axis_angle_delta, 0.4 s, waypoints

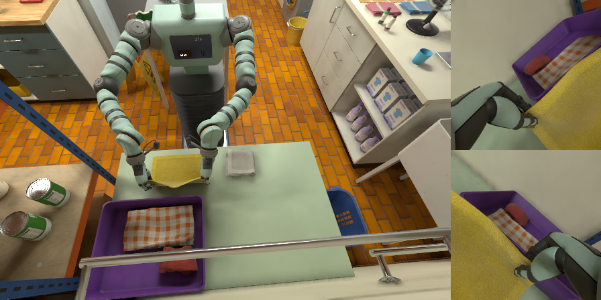R 712 -183 939, 8 14 -99, 100 0 8, 0, tips 13 32 105, 18 41 105, 6 41 105. L 711 27 954, 7 -14 -99, -100 0 -7, 0, tips 13 -33 106, 19 -42 106, 2 -41 105. Base. Camera 1023 79 1716, -50 5 -86, 8 100 1

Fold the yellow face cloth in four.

right position: -0.7 -0.2 -0.1; rotation: 0.13 -0.99 0.00 3.3; thumb: 0.4 3.0 -1.5; index: -0.2 -1.9 -1.0; middle: -0.2 -0.9 -0.6
left position: -0.8 0.1 -0.2; rotation: -0.03 -1.00 0.01 3.8; thumb: 0.3 -3.2 -1.6; index: -0.4 2.1 -1.2; middle: 0.3 0.8 -0.5
base: 0.0 0.0 0.0
